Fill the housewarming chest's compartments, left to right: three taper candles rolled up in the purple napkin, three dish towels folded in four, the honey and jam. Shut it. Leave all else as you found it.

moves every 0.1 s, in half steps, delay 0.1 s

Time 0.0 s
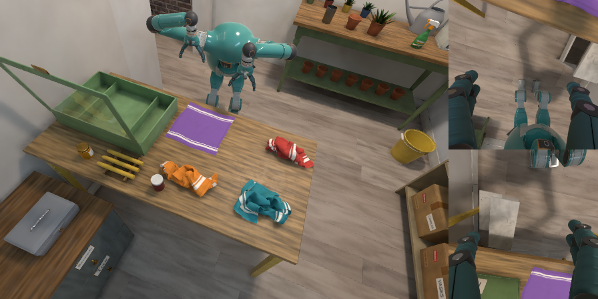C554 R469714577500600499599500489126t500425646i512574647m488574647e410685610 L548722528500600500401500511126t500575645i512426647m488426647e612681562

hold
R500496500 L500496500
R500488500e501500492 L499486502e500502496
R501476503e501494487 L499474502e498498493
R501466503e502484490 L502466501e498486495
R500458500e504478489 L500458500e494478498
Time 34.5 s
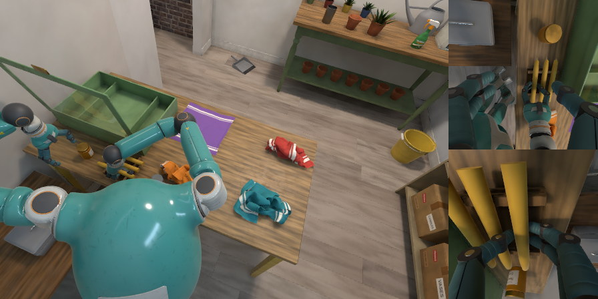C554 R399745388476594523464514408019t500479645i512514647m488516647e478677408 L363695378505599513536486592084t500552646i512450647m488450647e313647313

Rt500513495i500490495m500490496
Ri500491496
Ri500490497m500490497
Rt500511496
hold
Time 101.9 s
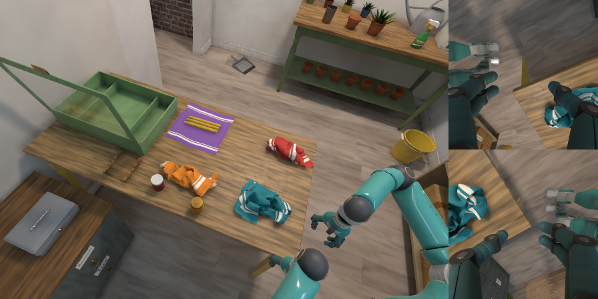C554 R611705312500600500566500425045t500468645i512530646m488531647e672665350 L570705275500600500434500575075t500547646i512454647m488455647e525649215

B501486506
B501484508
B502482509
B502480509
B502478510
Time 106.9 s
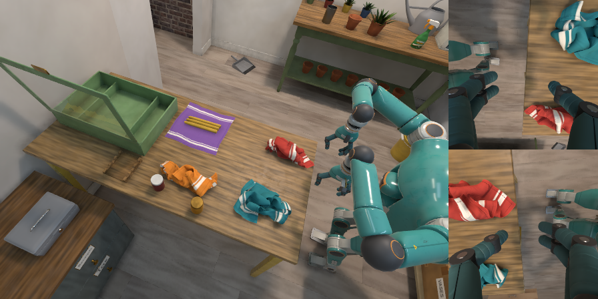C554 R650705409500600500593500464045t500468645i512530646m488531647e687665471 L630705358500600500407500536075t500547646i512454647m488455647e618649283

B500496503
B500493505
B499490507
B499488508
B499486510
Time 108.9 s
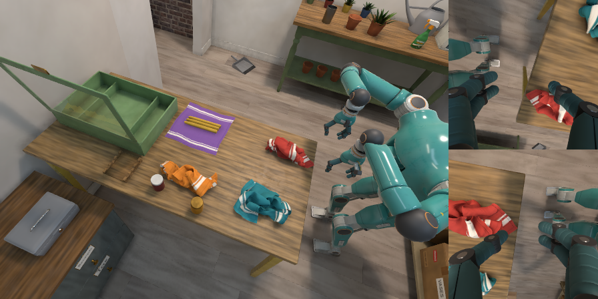C554 R655705433500600500599500486045t500468645i512530646m488531647e676665500 L647705378500600500401500514075t500547646i512454647m488455647e651649302

B497460528
B497459528
B497459528
B497459529
B497459529
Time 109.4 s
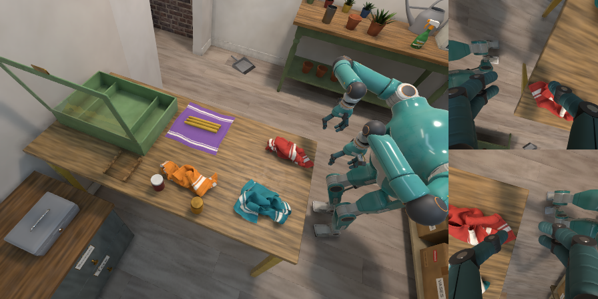C554 R655705444500600500600500497045t500468645i512530646m488531647e670665513 L653705389500600500400500503075t500547646i512454647m488455647e665649314

B497459528
B497460528
B498460528
B498461528
B497462527
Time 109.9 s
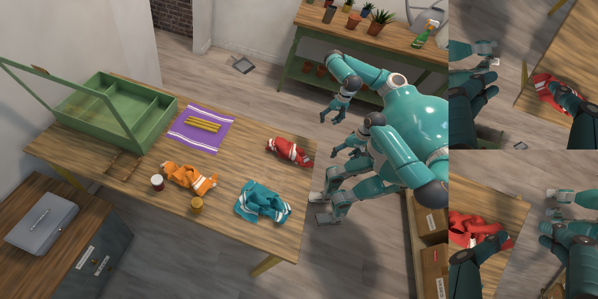C554 R654705455500600500600500507045t500468645i512530646m488531647e661665525 L658705400500600500400500492075t500547646i512454647m488455647e678649327

B497462526
B497463525
B498465524
B498466524
B498467523
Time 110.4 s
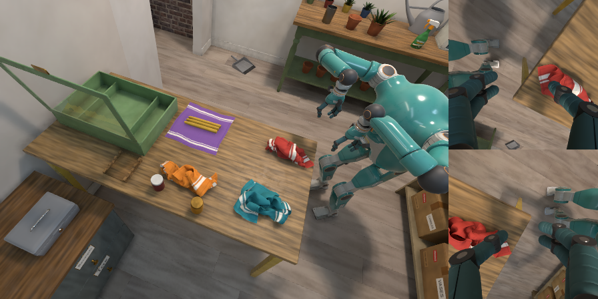C554 R652705465500600500599500517045t500468645i512530646m488531647e652665536 L661705411500600500401500483075t500547646i512454647m488455647e689649340

B497469522
B497471520
B498473519
B498474518
B498476517
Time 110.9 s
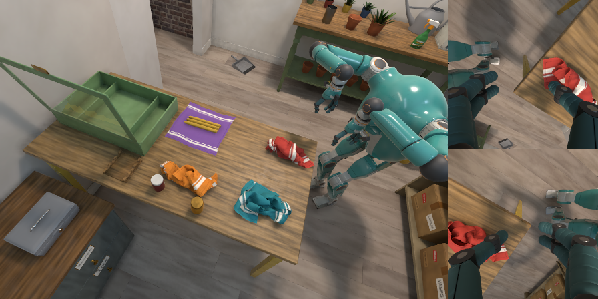C554 R650705473500600500597500525045t500468645i512530646m488531647e644665544 L663705419500600500403500475075t500547646i512454647m488455647e696649351

B498478515
B499481513
B499483512
B499486511
B499488509
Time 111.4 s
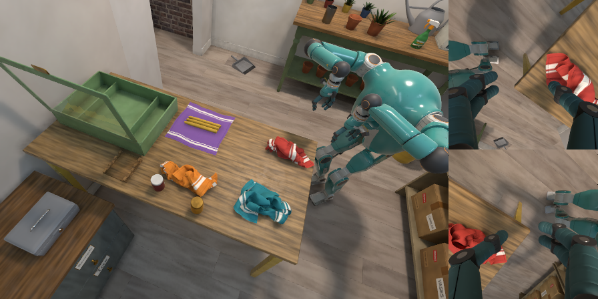C554 R648705478500600500596500530045t500468645i512530646m488531647e639665549 L664705425500600500405500470075t500547646i512454647m488455647e701649359

B499490507
B499492505
B499495503
hold
B500499501
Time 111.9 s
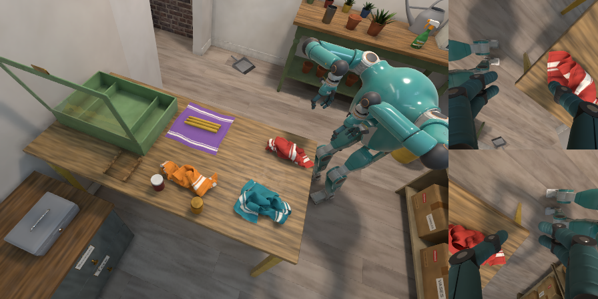C554 R647705480500600500595500532045t500468645i512530646m488531647e636665551 L664705428500600500405500468075t500547646i512454647m488455647e703649363

B501498502
B502495503
B503492505
B504490507
B505488508
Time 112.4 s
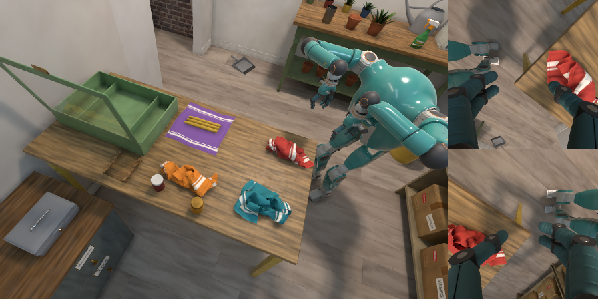C554 R646705481500600500595500533045t500468645i512530646m488531647e634665551 L663705429500600500406500467075t500547646i512454647m488455647e703649364

B505486509
B506484511
B507482513
B508480515
B509477516
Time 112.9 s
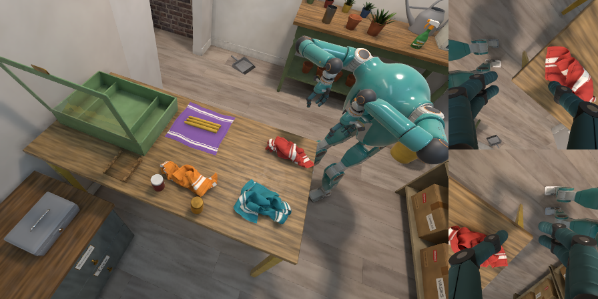C554 R640705483500600500593500537045t500468645i512530646m488531647e626665553 L660705432500600500407500463075t500547646i512454647m488455647e702649369

B510475517
B510474518
B511473519
B512471520
B512469522
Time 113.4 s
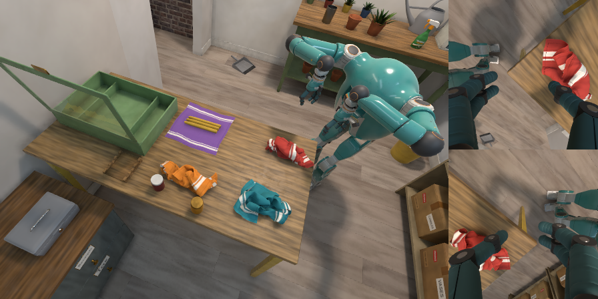C554 R631705487500600500590500543045t500468645i512530646m488531647e613665556 L654705437500600500410500457075t500547646i512454647m488455647e700649377

B513467523
B514466524
B514465524
B514464525
B515463526
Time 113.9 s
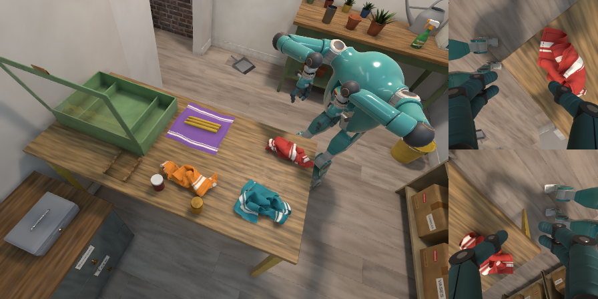C554 R618705491500600500586500550045t500468645i512530646m488531647e595665558 L646705444500600500414500449075t500547646i512454647m488455647e697649387

B515462527
B516461527
B516461528
B516460528
B516460528
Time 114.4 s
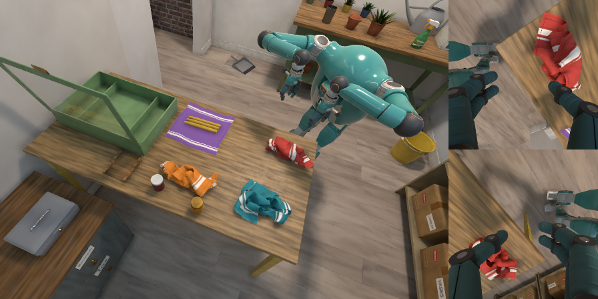C554 R604705495500600500581500559045t500468645i512530646m488531647e574665559 L636705450500600500419500441075t500547646i512454647m488455647e693649399

B516460528
B517459528
B517459528
B516460528
B516460528
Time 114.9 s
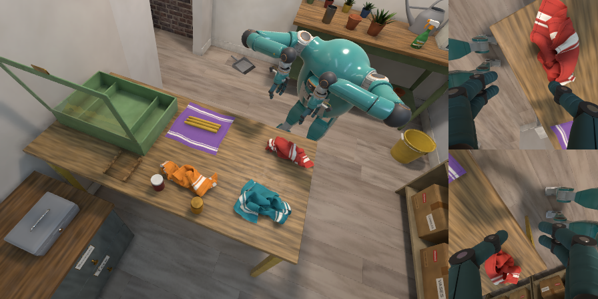C554 R588705497500600500574500567045t500468645i512530646m488531647e551665557 L624705456500600500426500433075t500547646i512454647m488455647e687649411

B516460528
B516461528
B515462527
B515463526
B515464526
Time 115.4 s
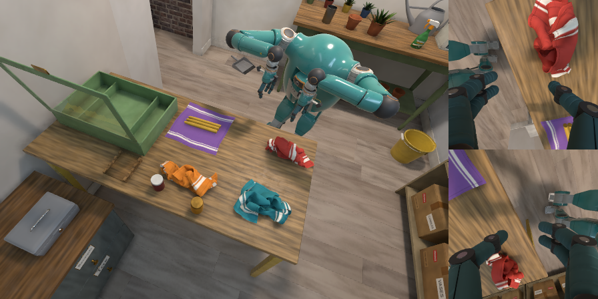C554 R573705497500600500567500574045t500468645i512530646m488531647e530665553 L613705460500600500433500425075t500547646i512454647m488455647e680649422

B514465525
B514465524
B513466523
B513468522
B512470521
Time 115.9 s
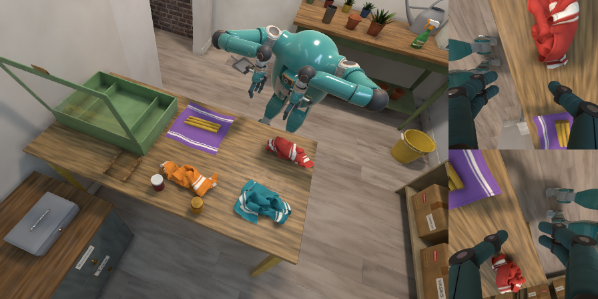C554 R559705496500600500560500580045t500468645i512530646m488531647e511665548 L603705463500600500440500420075t500547646i512454647m488455647e672649431

B511472520
B510474519
B510475517
B509476516
B508479515
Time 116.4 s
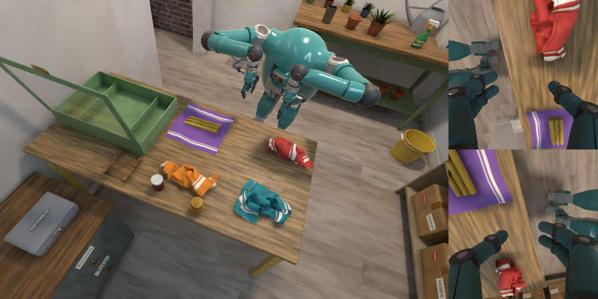C554 R549705494500600500554500584045t500468645i512530646m488531647e496665542 L595705464500600500446500416075t500547646i512454647m488455647e666649438

B508481514
B507483512
B506485510
B505487508
B504489507
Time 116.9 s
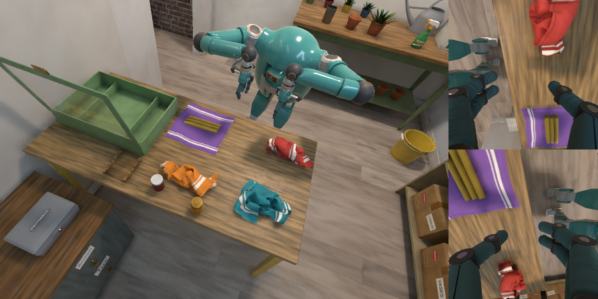C554 R542705492500600500550500587045t500468645i512530646m488531647e487665538 L589705465500600500450500413075t500547646i512454647m488455647e661649442

B503492506
B502495504
B501497503
hold
B501497501
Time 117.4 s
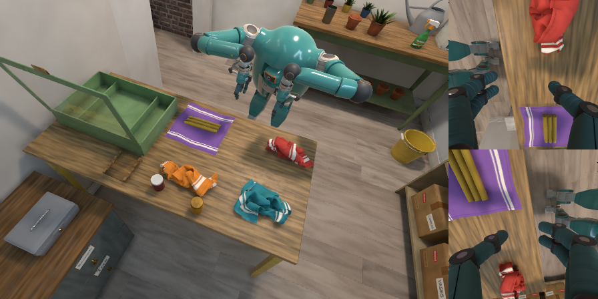C554 R540705492500600500548500588045t500468645i512530646m488531647e483665536 L588705465500600500452500412075t500547646i512454647m488455647e660649443

B501493501
B502488503
B503484504
B505480506
B505477507
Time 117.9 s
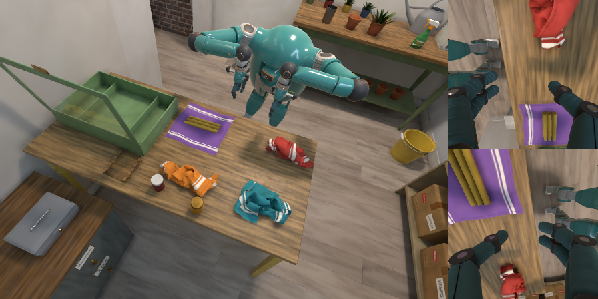C554 R535705493500600500548500588045t500468645i512530646m488531647e479665537 L583705466500600500452500412075t500547646i512454647m488455647e656649445

B506474508
B507470508
B507467509
B507466510
B508464510
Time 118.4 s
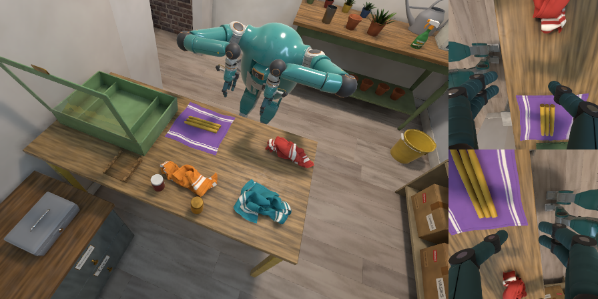C554 R522705495500600500545500589045t500468645i512530646m488531647e466665537 L571705470500600500455500411075t500547646i512454647m488455647e645649451

B509463511
B509462511
B508462511
B508462511
B508463511
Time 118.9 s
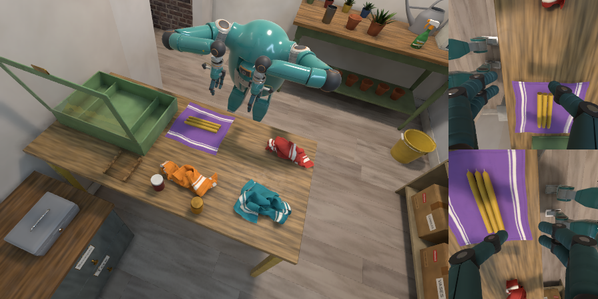C554 R505705497500600500541500591045t500468645i512530646m488531647e447665537 L555705474500600500459500409075t500547646i512454647m488455647e630649458

B508465510
B508467509
B507469509
B506472508
B505475507
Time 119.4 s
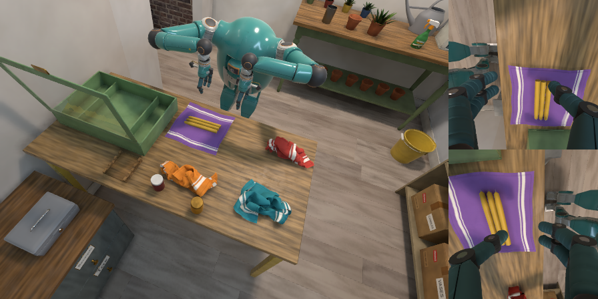C554 R490705498500600500538500593045t500468645i512530646m488531647e430665536 L541705477500600500462500407075t500547646i512454647m488455647e616649464

B505479506
B504482505
B503487504
B502491503
B501495501
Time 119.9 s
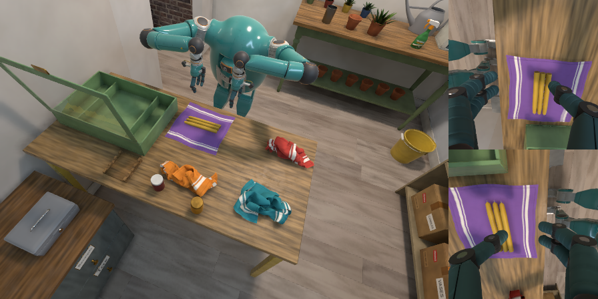C554 R482705499500600500536500593045t500468645i512530646m488531647e420665535 L533705479500600500464500407075t500547646i512454647m488455647e608649467

hold
hold
R500502500500502500500t500501500m500499500 L502502501500502500500t500499500m500501500
R499510504500516500500t500505500i500496500m500495500 L500510504500516500500t500491500i500509500m500509500
R495520509500530500500 L500520506500530500500t500488500i500511500m500512500
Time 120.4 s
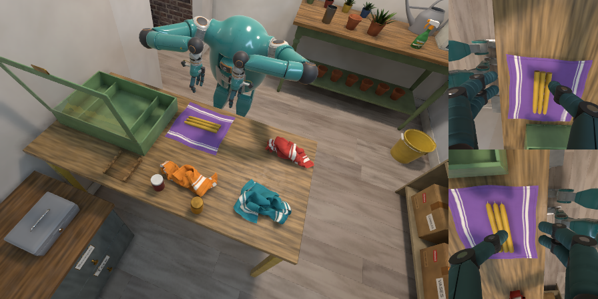C554 R481705499500600500538500593044t500469645i512530646m488530647e419665535 L533706479500600500462500407074t500546646i512455647m488456647e607649468

R494526510500536500500t500505500i500496500m500495500 L499526508500536500500t500488500i500511500m500512500
R495526509502538501500t500501500i500499500m500499500 L499526508500538500500t500488500i500512500m500512500
R496526509502538501500t500505499i500497500m500497499 L499526508500538500500t500489500i500512500m500511500
R496526509500538500500t500501500i500499500m500499500 L499524508500536500500t500496499i500504499m500504499
R495526509500538500500t500504499i500497499m500497499 L498526510500536500500t500497500i500503500m500503500
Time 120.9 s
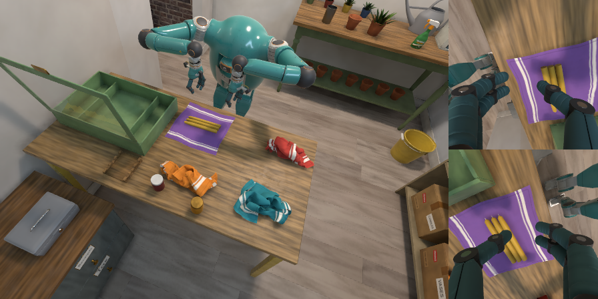C554 R480712502500600500566500575033t500475645i512525646m488525646e417667538 L532712481500600500434500425038t500528646i512472647m488473647e606653466

R494524510500536500500t500501500i500499500m500499500 L498526510500538500500t500496499i500503499m500503499
R494526510500536500500t500499501 L501526509500538500500t500489497i500509498m500508498
R496526509500538500500t500498501i500500501 L501524509500538500500t500498500i500502500m500501500
R496524509502538501500 L501524509500536500500t500495499i500505499m500504499e499510497
R495524509502536501500 L499526508500536500500t500505502i500498501m500498501e494510498
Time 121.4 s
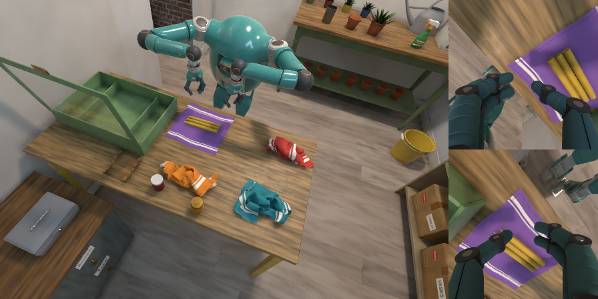C554 R479719504500600500588500547031t500475646i512524646m488524646e415670540 L532719484500600500412500452026t500521644i512477646m488478646e605658465

R495526509500536500500 L499526508500538500500t500504501m500498501e497512497
R495526509500538500500 L499526508500538500500
R496526511502538501500 L499526508500538500500
R496522509500538500500 L499522508500536500500
R495524507500538500500e494502510 L502522507500536500500
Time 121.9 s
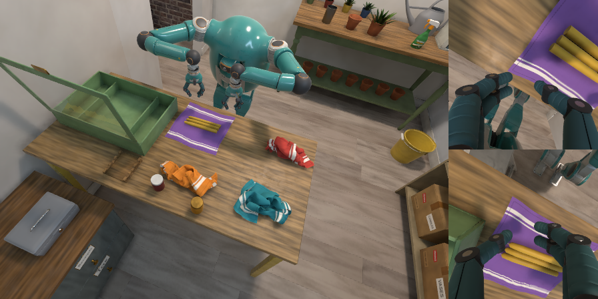C554 R477726507500600500599500515032t500475646i512524647m488524646e413673543 L532726486500600500401500486032t500525645i512476646m488476646e604661464

R495524507500536500500 L502522507500536500500
R497522507500536500500 L500522506500536500500
R496524509502536501500 L500526506500536500500
R495534509502530501500 L499536508500532500500
R494548510500526500500 L500548511500526500500
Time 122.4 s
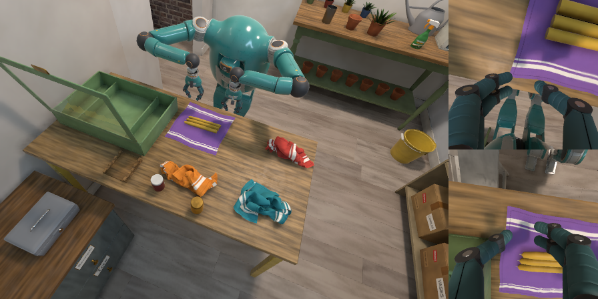C554 R476732509500600500598500481032t500475646i512524647m488524646e412675545 L532733488500600500402500519032t500525645i512476646m488476646e603666464

R496550509500524500500 L500550511500522500500
R497544507500522500500 L499544508500522500500
R499526504500512500500 L500526504
L502510501500504500500
hold
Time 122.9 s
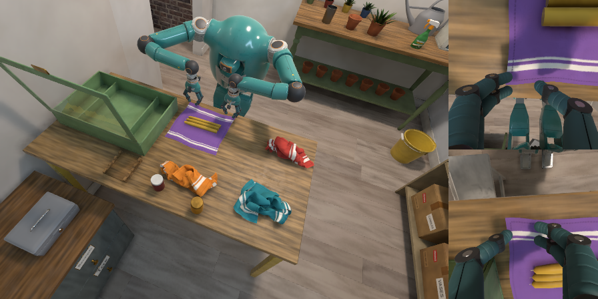C554 R475743511500600500593500464032t500475646i512524647m488524646e411681547 L532743490500600500407500536032t500525645i512476646m488476646e601673463

hold
R500506500 L498504499
R500512500 L500510500
R500516500 L500514500
R500514500 L500514500
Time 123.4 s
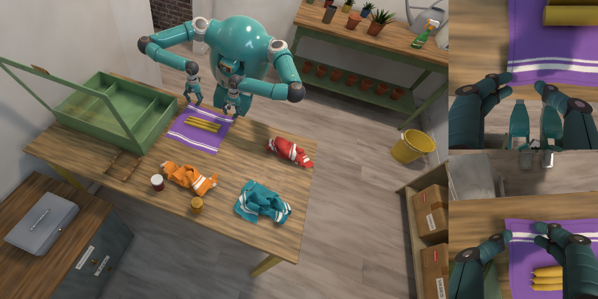C554 R475744511500600500594500465032t500475646i512524647m488524646e411682547 L532744490500600500407500536032t500525645i512476646m488476646e601673463

R498514499 L501514498
R498514499 L500514500
R500514500 L500514500
R500512500 L502514501
R500508500
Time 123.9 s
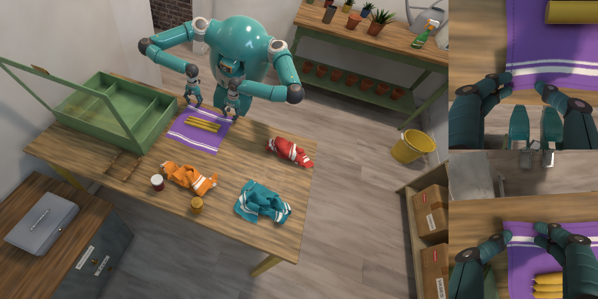C554 R475748511500600501594500465032t500475646i512524647m488524646e411684547 L532748490500600500407500536032t500525645i512476646m488476646e601676463

L500502500
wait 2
R498502499 L500502500
R499504497 L498506499e498496499
R499506497 L498506499
R500508496 L498504499
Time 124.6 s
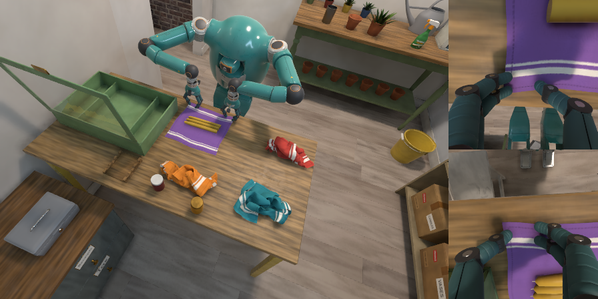C554 R475749511500600500594500465031t500475646i512524647m488524646e411685547 L532749490500600500407500536032t500525645i512476646m488476646e601676463

hold
L501506498
hold
Rt500499500
Rt500504500i500496500m500497500 Lt500497500i500504500m500504500
Ri500495500 L498506499t500496500
R501506498m500496500 L496504500t500496500i500504500m500504500
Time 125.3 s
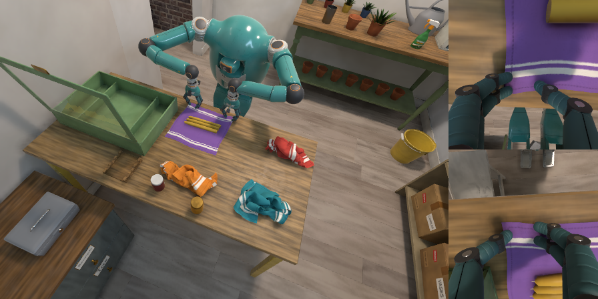C554 R475749510500600500594500465029t500476645i512522646m488522646e411685547 L532749490500600500407500536029t500524645i512477646m488478646e601676463

R503506497t500504500i500495500m500496500 Lt500496500i500504500m500504500
Rt500504500i500495500 L498504499t500496500i500504500m500504500
R503506499t500504500m500496500 L498504499t500496500i500504500m500504500
R504506500t500504500i500495500 L496504500t500496500i500504500m500504500
R504506500t500504500m500496500 Lt500496500i500504500m500504500
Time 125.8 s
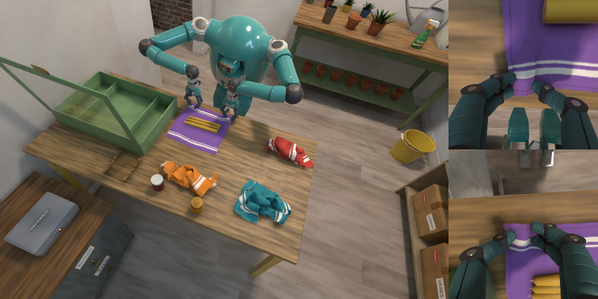C554 R476749510500600500594500465018t500482645i512517646m488517646e412685546 L531749490500600500407500536019t500520645i512483646m488483646e600676463

R504506500i500495500m500496500 L497504501t500496500i500504500m500504500
R503506499t500503500i500495500 L497504501t500496500i500504500m500504500
R503504499t500503500m500496500 L497504501t500496500i500504500m500504500
R503504499t500503500i500495500m500496500 L498504499t500496500i500504500m500504500
R503504499t500503501i500495500 L498504499t500495500i500504500m500504500
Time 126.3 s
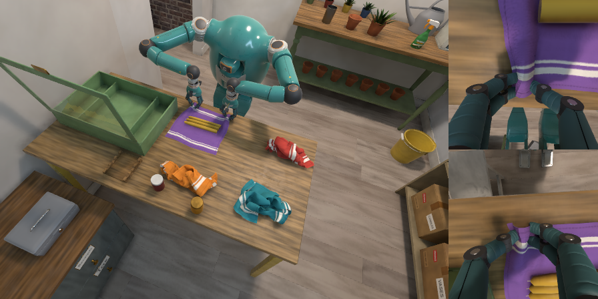C554 R477749509500600500594500465008t500487645i512512646m488513646e412686545 L530749491500600500407500536009t500515645i512489646m488489646e598676463

R503504499t500503501i500495500m500496500 L497504501i500504500m500504500
R503504499t500504501i500495500m500496501 Lt500495500i500504500m500504500
Rt500505500i500494500m500496500 L500504500t500495500i500504500m500504500
Rt500505500i500494500m500495500 Lt500495500i500504500m500504500
Rt500505500i500494499m500495500 Lt500500499i500505500m500505500
